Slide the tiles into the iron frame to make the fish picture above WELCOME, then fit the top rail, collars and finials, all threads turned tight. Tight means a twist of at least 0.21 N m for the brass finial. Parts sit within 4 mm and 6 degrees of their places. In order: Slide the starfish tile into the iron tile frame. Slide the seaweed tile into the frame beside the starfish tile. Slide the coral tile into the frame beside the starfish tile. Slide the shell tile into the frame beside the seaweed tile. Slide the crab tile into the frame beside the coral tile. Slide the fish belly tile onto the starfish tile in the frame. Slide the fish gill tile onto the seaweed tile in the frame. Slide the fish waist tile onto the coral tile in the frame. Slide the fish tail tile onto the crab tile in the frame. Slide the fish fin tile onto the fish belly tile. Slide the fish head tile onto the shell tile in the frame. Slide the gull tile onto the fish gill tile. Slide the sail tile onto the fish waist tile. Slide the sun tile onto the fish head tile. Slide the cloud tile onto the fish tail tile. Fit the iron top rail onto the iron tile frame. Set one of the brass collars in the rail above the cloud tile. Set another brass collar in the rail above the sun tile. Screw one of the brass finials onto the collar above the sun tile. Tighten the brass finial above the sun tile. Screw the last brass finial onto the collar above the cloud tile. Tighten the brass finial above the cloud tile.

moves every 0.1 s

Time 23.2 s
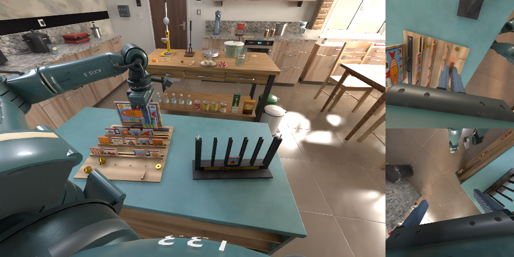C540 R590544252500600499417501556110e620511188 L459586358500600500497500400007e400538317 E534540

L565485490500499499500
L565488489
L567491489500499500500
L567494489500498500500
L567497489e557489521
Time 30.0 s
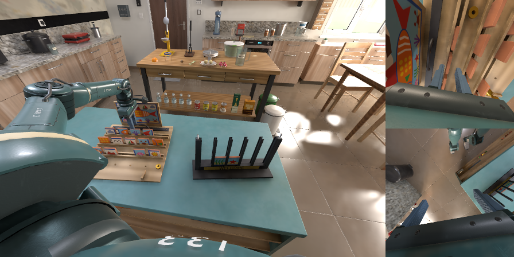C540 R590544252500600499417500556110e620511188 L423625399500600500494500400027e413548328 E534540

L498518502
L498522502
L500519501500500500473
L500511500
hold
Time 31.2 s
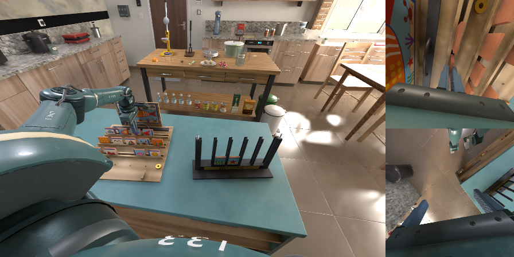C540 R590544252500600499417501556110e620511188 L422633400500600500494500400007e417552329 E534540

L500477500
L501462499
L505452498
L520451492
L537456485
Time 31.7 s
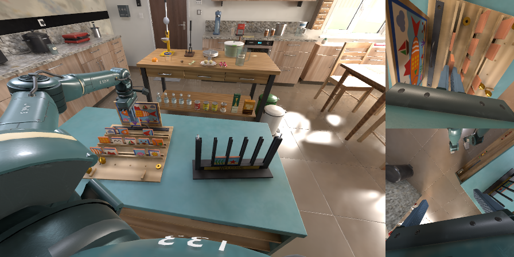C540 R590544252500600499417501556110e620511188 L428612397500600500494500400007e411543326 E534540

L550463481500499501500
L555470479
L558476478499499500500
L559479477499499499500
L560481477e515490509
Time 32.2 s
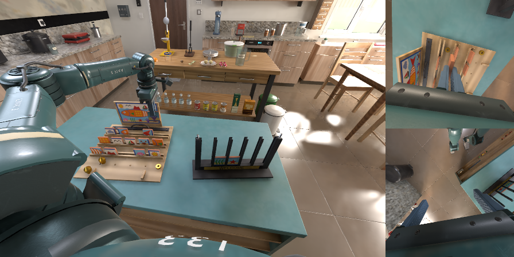C540 R590544252500600499417501556110e620511188 L458597386499600500496500400007e411539326 E534540

L560483476500499500500e519491512
L560484477500498500500e523493513
L560486476e529493515
L561487476e532491514
L562487476
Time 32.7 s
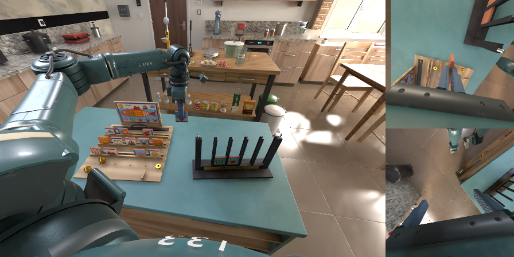C540 R590543252500600499417501556110e620511188 L490589373499600500498500400007e424534333 E534540

L561488476500499499500
L562489476
L561491476500499500500
L562491476500499500500
L562493475
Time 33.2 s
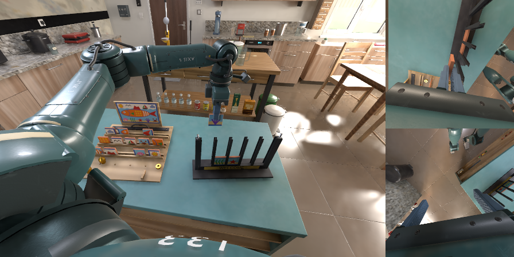C540 R590543252500600499417501556110e620511188 L523584360499600500499500400007e449530339 E534540

L562494475500499499500
L561496476
L558498478500499500500e554495490
L547503481500499500500
L533507487
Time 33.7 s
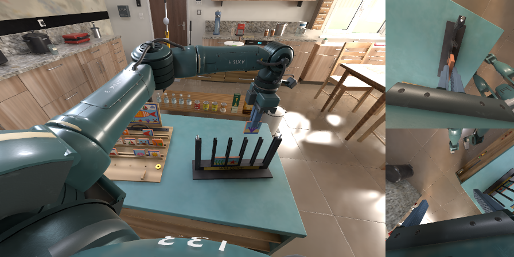C540 R590544252500600499417501556110e620511188 L551583349499600500501500400007e477529336 E534540

L517507493
hold
hold
hold
hold
hold
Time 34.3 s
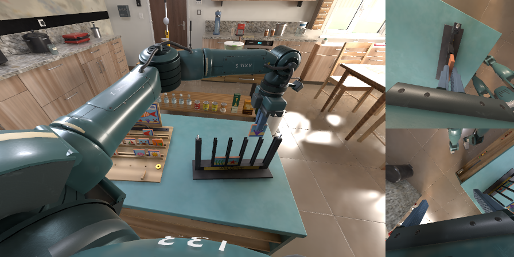C540 R590544252500600499417500556110e620511188 L555585347500600500501500400007e481530335 E534540

L499503502
L499508503
L499511502500499500500
L499513500
L500517500
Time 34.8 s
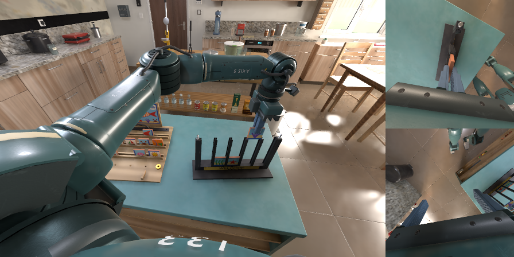C540 R590544252500600499417500556110e620511188 L555590348500600500502500400007e481532335 E534540

L500523500
L500530500
L500537500
L500539501
L500538501
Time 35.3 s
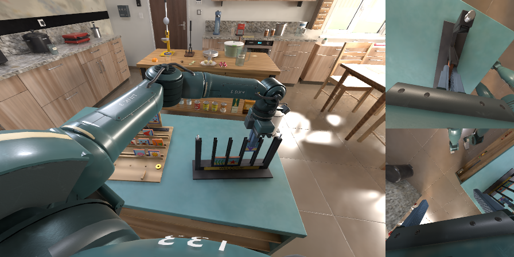C540 R590544252500600499417500556110e620511188 L555608348500600500502500400007e482541335 E534540

L500535501
L500530501
L500518500
hold
hold
hold
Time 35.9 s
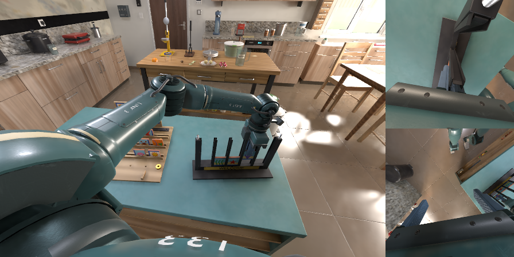C540 R590544252500600499417500556110e620511188 L555618348500600500502500400007e483547335 E534540

hold
L500500501500500500520
hold
L500500500
hold
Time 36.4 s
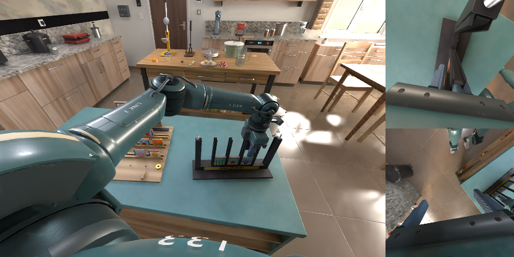C540 R590544252500600499417500556110e620511188 L555618348500600500502500400027e483547335 E534540

L500497499
L500484500
L500467500
L500452500
L497444500
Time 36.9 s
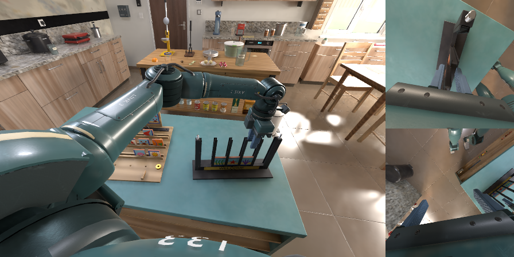C540 R590544252500600499417500556110e620511188 L555603348500600500502500400027e481541335 E534540

L483448502500501500500
L466457505
L450471507500501500500
L442483508e443488507
L438492508499501501500
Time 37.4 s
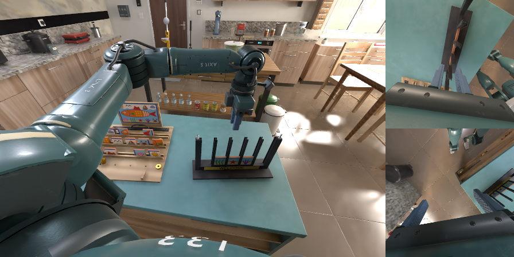C540 R590544252500600499417500556110e620511188 L532585351500600501500501400027e461530339 E534540

L437495508499502501500
L436499509
L436502509
L436505509500501500500
L437506508
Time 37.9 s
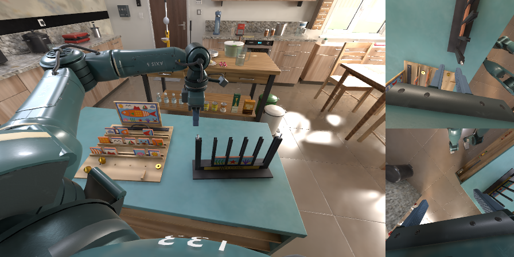C540 R590544252500600499417500556110e620511188 L498585356501600500498500400027e429532335 E534540

L437509508500501501500
L439512508
L439515508499501501500
L440518508
L441522508500501501500
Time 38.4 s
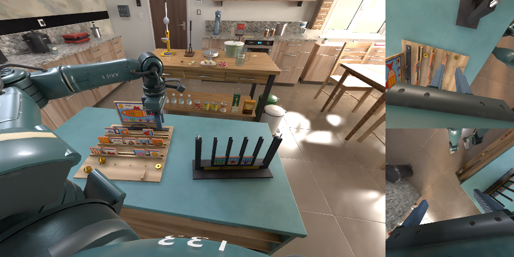C540 R590544252500600499417500556110e620511188 L466593360500600500496500400027e404538321 E534540

L443527508500502501500
L447533507
L452539506
L461545506500501500500
L470549504
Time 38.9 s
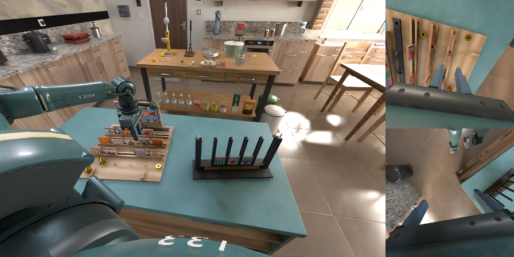C540 R590544252500600499417500556110e620511188 L441613363500600499494499400027e393542309 E534540

L482544503
L492533502
L498518501
hold
hold
hold
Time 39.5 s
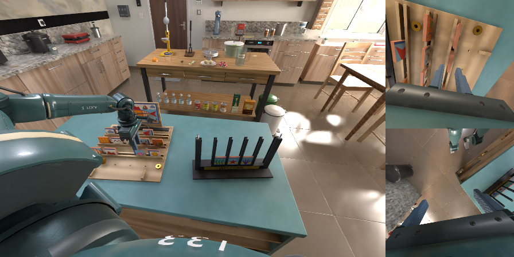C540 R590544252500600499417500556110e620511188 L437625364500600499494499400027e393543310 E534540

hold
L502509499
L503518499501500500500
L502521499
L501518500500500500473
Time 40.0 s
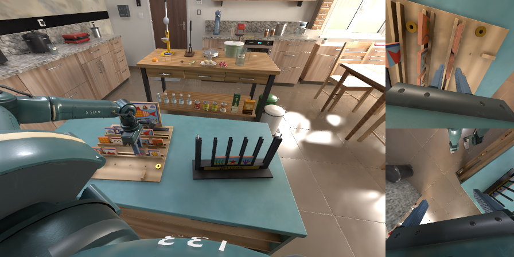C540 R590544252500600499417501556110e620511188 L438632363500600500494500400027e394543311 E534540

L500511500
hold
hold
hold
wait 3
L500498500
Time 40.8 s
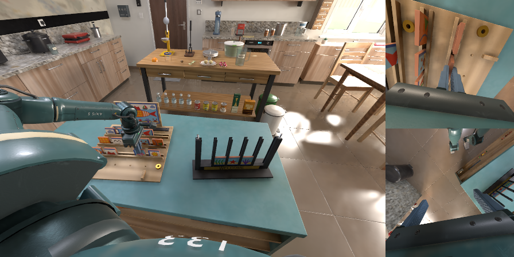C540 R590544252500600499417501556110e620511188 L438634363500600500494500400007e395544312 E534540

L500489500
L500477500
L500462500
L501450499
L503441499500499500500
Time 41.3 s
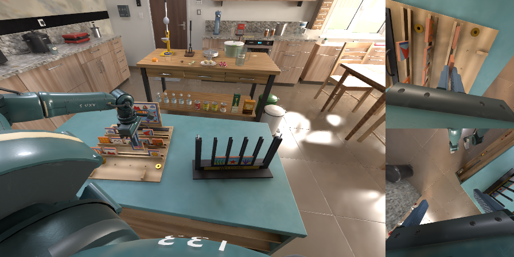C540 R590544252500600499417501556110e620511188 L438619363500600500494500400007e392542308 E534540

L505436498
L510435497
L516436496
L525439495499499500500
L532442493
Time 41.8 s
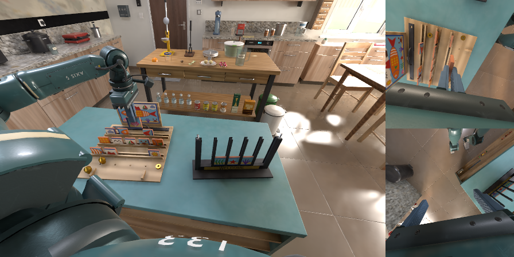C540 R590544252500600499417501556110e620511188 L445585362500600500495500400007e392540309 E534540

Re500500501 L540448491500499500500e521487525
L548456490500499500500
L557463488500498500500
L562475487
L563490487500498500500
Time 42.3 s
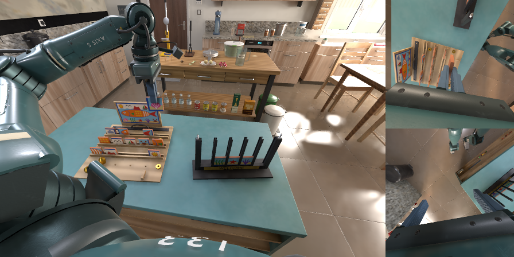C540 R590544252500600499417501556110e620511188 L471563356499600500497500400007e408532324 E534540

L564500487
L564511486500499499500e544488522
L562520487500498499500
L555531489
L547540491
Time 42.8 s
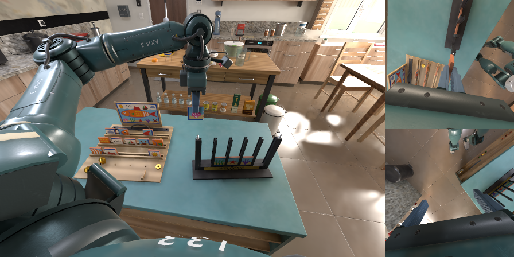C540 R590544252500600499417501556110e620511188 L504571349499600500501500400007e431528335 E534540

L531540494500499499500
L516534498
L505520500
hold
hold
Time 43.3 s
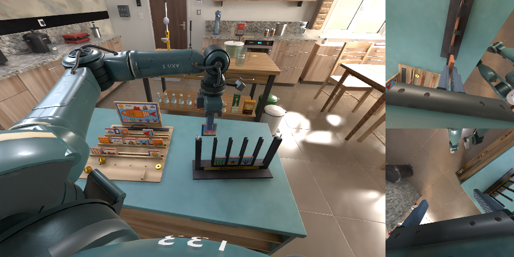C540 R590544252500600499417501556110e620511188 L513584347500600500502500400007e438532338 E534540

L500500500
L500501500
L500504499
L499508499
L499510499
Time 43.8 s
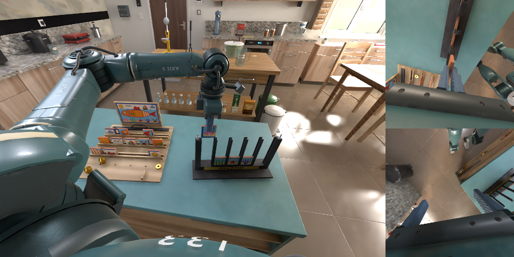C540 R590544252500600499417500556110e620511188 L513587347500600500502500400007e438533338 E534540

L500511499
L500513500
L500516500
L500523500e500505500
Re499498499 L500530500
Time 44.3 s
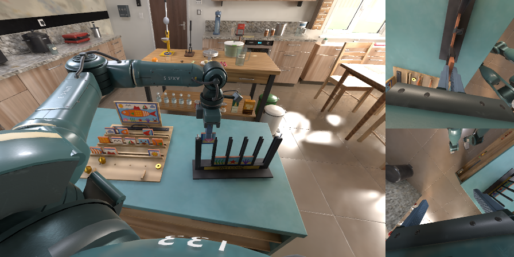C540 R590543252500600499417500556110e620510188 L513596347500600500502500400007e438535338 E534540

L500534500
L500535501
L500534500
L501527500
L500516500
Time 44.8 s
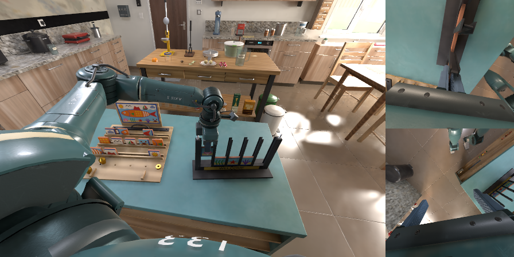C540 R590544252500600499417501556110e620510187 L513613347500600500502500400007e440542338 E534540

hold
hold
hold
L500500500500500500520
hold
hold
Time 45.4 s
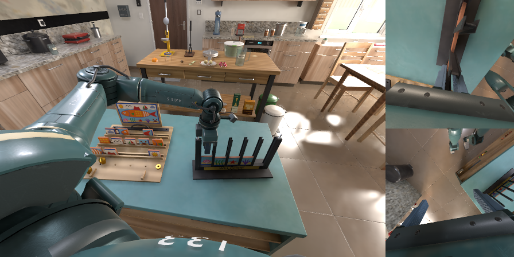C540 R590544252500600499417500556110e620510187 L513614347500600500502500400021e440543339 E534540

hold
L500497500
L500484500
L500469500
L499454501
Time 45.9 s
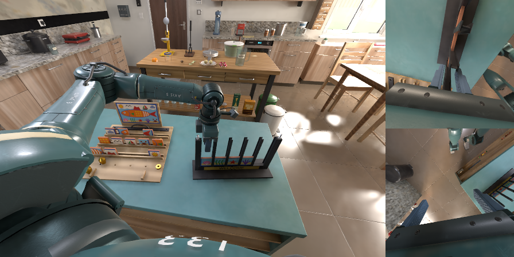C540 R590544252500600499417500556110e620510187 L513607347500600500502500400027e439540338 E534540

L494448503
L476458510500501500500
L457474519500502500500
L446489525
L443498526499502501500
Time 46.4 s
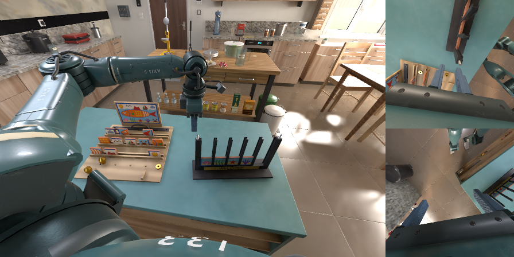C540 R590544252500600499417500556110e620510187 L497589354501600501500501400027e425535334 E534540

L444504526
L445508525
L445512525500501500500
L445516525500502500500
L447520524
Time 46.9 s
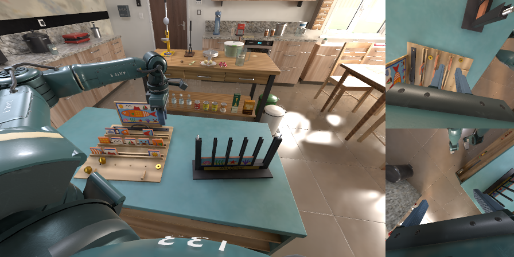C540 R590544252500600499417500556110e620511187 L468594368501600500497500400027e407539323 E534540

L450525524500501501500
L453531522500502501500
L456537520
L464543516501501500500
L473547513501501500500
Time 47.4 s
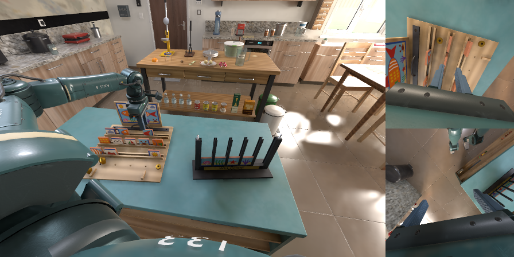C540 R590544252500600499417500556110e620510187 L443612379500600500495500400027e401542318 E534540

L484542508
L493532504e506503506
L498517501e504500505
L500505500
hold
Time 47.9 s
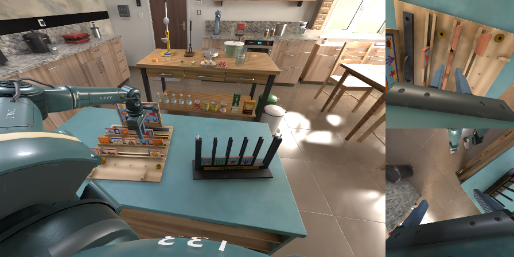C540 R590544252500600499417500556110e620510187 L439625381500600500494500400027e403544320 E534540

hold
L499509501
L499519501
L500522501
L500518500500500500473
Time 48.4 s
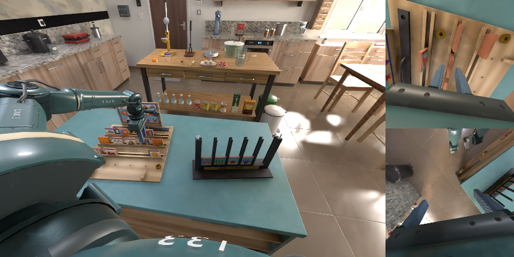C540 R590544252500600499417500556110e620510187 L439631381500600500494500400027e405545321 E534540

L500511500
hold
hold
hold
hold
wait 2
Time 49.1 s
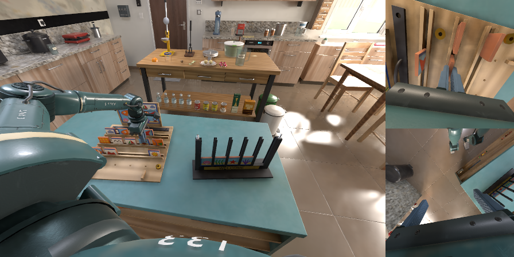C540 R590544252500600499417500556110e620510187 L439634381500600500494500400007e406546322 E534540

L500498500
L500489500
L500478500
L500465499
L503455498
